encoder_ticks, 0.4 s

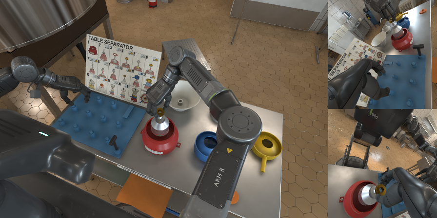R joints 102 11 -97 61 136 -96 -99, 469 -6 213, 0 0 -100, -86 51 0, 27, tips 15 25 124, 24 65 125, 6 67 125, -10 43 56, -22 42 51. L joints 26 82 -12 118 97 -66 -15, 398 334 194, 1 0 -100, -71 70 0, 42, tips 15 -18 125, 23 -75 126, 6 -75 125, -10 -40 66, -22 -39 59. Torso joints 257. Base. Camera 62 -188 810, 56 23 -79, 39 -92 1
3211,2171,945,2738,3598,961,925,27,15,25,124,24,65,125,6,67,125,-10,43,56,-22,42,51,2340,2982,1912,3395,3153,1296,1872,42,15,-18,125,23,-75,126,6,-75,125,-10,-40,66,-22,-39,59,257,0,0,2048

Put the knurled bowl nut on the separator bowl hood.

3208,2163,946,2732,3591,960,917,12,16,33,122,24,62,124,6,63,124,-10,44,56,-21,41,51,2339,2982,1913,3395,3154,1298,1872,42,15,-18,124,23,-75,126,6,-75,125,-10,-40,65,-21,-39,59,257,0,0,2048
